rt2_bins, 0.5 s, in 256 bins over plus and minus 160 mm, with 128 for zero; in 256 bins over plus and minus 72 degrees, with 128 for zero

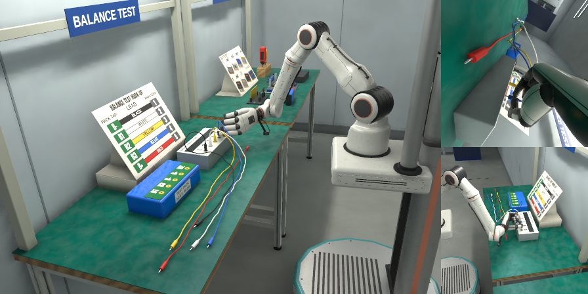R 697 -129 103, 97 9 -21, -8 99 7, 0, tips 23 53 154, 26 78 157, 9 62 97, -14 59 86, -31 57 78. Base. Camera 229 1411 756, 26 -87 -42, -96 -26 -5

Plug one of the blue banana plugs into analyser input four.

0 127 128 137 128 129 129 255 129 131 127 129 125 127 128 128 126 128 129 126 128 129 126 128 128 128
